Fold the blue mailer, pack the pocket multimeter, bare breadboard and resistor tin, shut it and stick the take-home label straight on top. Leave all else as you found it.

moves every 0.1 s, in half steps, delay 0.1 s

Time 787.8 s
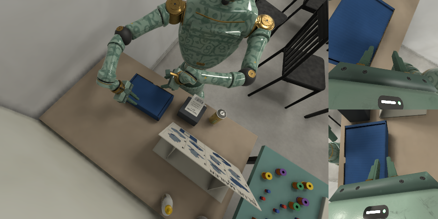C569 R475692335555582486466507406020e455653414 L514690366445579528533490594053e615652356

hold
hold
hold
hold
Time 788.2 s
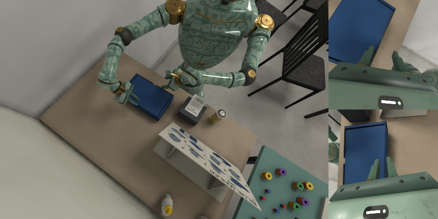C569 R474693334555582486466507406020e455653414 L513690365445579528533490594053e615652356

hold
R496480508504512502500 L540492490500506506500
R491460518510526504503 L581482478498514510500
R487466527516542507500 L601478470497518512500
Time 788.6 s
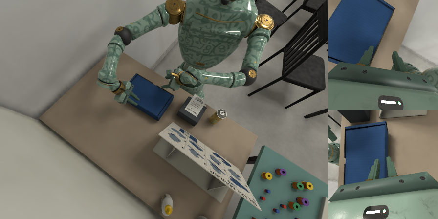C569 R474691335554582485463508408020e455652415 L516690365445578529535490593053e618653355

R483484533520552509500 L599480472497518512500
R474496537522558509500 L595482474495516514500
R476494535522558509505 L593482476491516514497
R478494535522558509500 L589490478483512515500
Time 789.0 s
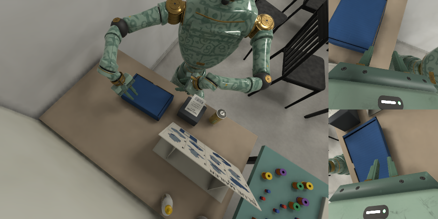C569 R470687341542588479432515428023e450648425 L536686359441574533546497589053e639656352

R478494537522558509500 L579498481473508517500
R476496537522560509500 L569510487459502518500
R476496537522558509504 L558516491449498522500
R476496537524558509500 L552522494443494525500
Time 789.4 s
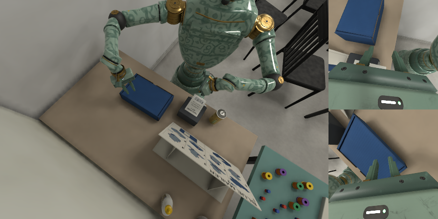C569 R464686350524595478406518472032e447643434 L555686355433572519550525583053e663663356

R478496535524558509500 L548524494439492525486
R476494535522560511500 L548526494437492525500
R476494537522560511504 L548524494437492525495
R478496535522558509500 L548524494437492527500
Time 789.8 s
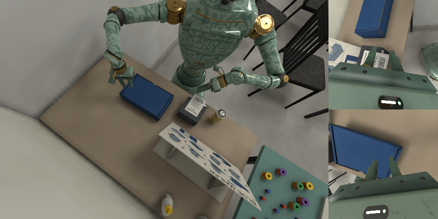C569 R459685357509599487402511517036e446641436 L565691354420559485538567564032e681675370

R479496533522556509500 L546524494439492525500
R483496525518544507500 L536518498453494518500
R489498518512528505500 L524512497469494513500
R496500510506512502500 L510506496484496507500
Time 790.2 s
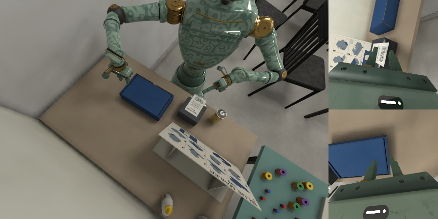C569 R455684363501600499414501551036e447640435 L574695354414536464523591535032e692684386

hold
R500498500500500500500 L500500500500500500500
hold
hold
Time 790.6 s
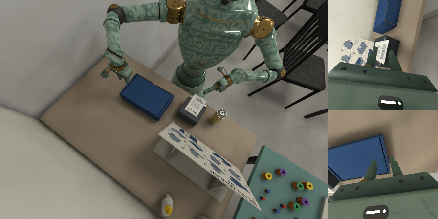C569 R455684364500600500416500554036e447640435 L574696354414533461521593531032e692685388

hold
hold
L500498498
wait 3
L489518487
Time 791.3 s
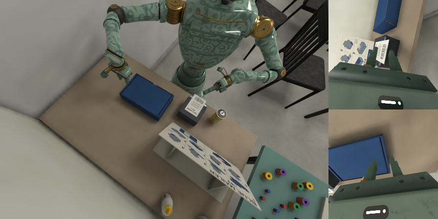C569 R455684364500600500416500554036e447640435 L574696353414533461521593531032e692685388

L477536475
L471528469
L473510469
L481500475
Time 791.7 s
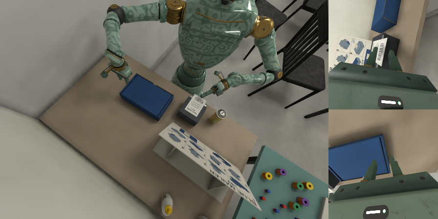C569 R455684364500600500416500554036e447640435 L570701348414533461521593531032e686688384

L491496484500500500478
L496482494
L500470502500500500480
L504476504
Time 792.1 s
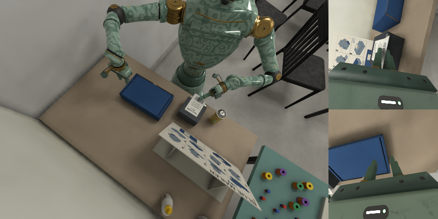C569 R455684364500600500416500554036e447640435 L568699345414533462521593531000e685686381

L504490504
hold
L502496502
L502478502
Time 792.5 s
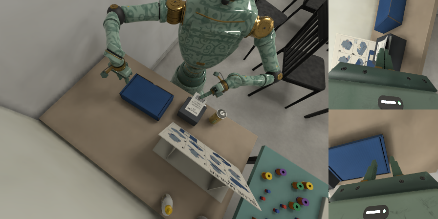C569 R455684364500600500416500554036e447640435 L568697345414533461521593531000e685686381

L502458504
L502446504
L504448504
L502466504
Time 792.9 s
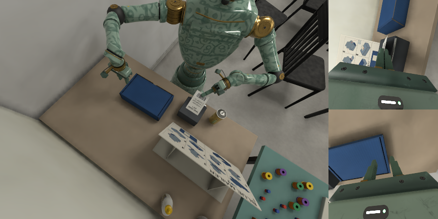C569 R455684364500600500416500554036e447640435 L568688346414533461521593531000e686681378

hold
hold
hold
L496472504
